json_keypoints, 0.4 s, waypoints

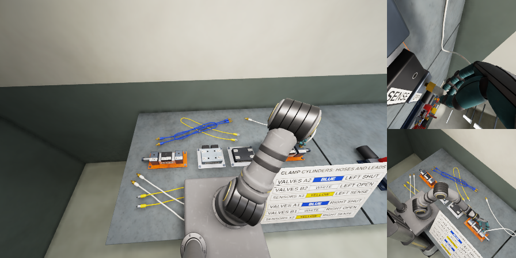R 319 -440 958, -45 -79 -41, 87 -50 0, 7, tips 13 29 105, 20 49 106, 6 47 106. Base. Camera 13 154 1543, 59 -3 -81, -6 -100 0
{"arm": {"points": [373.1, -345.0, 1006.9, 307.0, -433.3, 957.8, 330.3, -446.7, 957.9], "thumb": [12.6, 28.8, 104.7], "index": [19.9, 49.4, 105.8], "middle": [5.6, 47.1, 106.0]}, "base": [0.0, 0.0, 0.000]}

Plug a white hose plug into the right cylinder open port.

{"arm": {"points": [372.8, -344.0, 1006.5, 308.6, -433.3, 957.4, 328.1, -444.6, 957.5], "thumb": [12.6, 32.2, 104.2], "index": [19.8, 49.4, 105.5], "middle": [5.8, 42.2, 104.8]}, "base": [0.2, 0.0, 0.000]}
